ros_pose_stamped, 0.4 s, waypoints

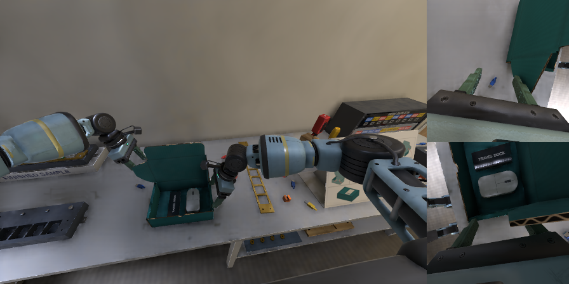R 470 -61 865, 1 36 -93, 100 -2 0, 90. L 607 228 939, -3 -34 -94, -100 3 2, 68. Base. Camera 162 -14 1389, 76 -12 -64, -15 -99 0
right_pose: {position: {x: 0.4703, y: -0.0610, z: 0.8649}, orientation: {x: -0.702, y: -0.688, z: -0.132, w: 0.128}}
right_gripper: {position: 0.0896}
left_pose: {position: {x: 0.6070, y: 0.2279, z: 0.9389}, orientation: {x: 0.686, y: -0.707, z: 0.113, w: 0.132}}
left_gripper: {position: 0.0676}
base: {forward: 0.0000, left: 0.0000, turn_left: 0.000}

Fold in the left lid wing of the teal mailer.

right_pose: {position: {x: 0.4684, y: -0.0623, z: 0.8524}, orientation: {x: -0.701, y: -0.692, z: -0.124, w: 0.122}}
right_gripper: {position: 0.0901}
left_pose: {position: {x: 0.5553, y: 0.2106, z: 0.9403}, orientation: {x: 0.678, y: -0.697, z: 0.154, w: 0.174}}
left_gripper: {position: 0.0678}
base: {forward: 0.0004, left: 0.0001, turn_left: 0.000}
